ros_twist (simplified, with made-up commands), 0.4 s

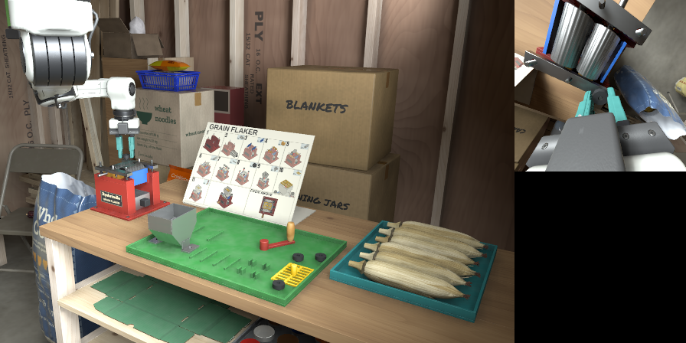R 844 390 164, 0 0 -100, -63 78 0, 28. Base. Camera -237 -798 544, 82 50 -27, 52 -85 2

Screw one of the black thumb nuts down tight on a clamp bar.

twist: {linear: {x: 0.000, y: 0.000, z: 0.000}, angular: {x: 0.00, y: 0.00, z: 0.00}}
gripper: {position: 0.043}
cmd_vel: {linear: {x: 0.000, y: 0.000}, angular: {z: 0.000}}
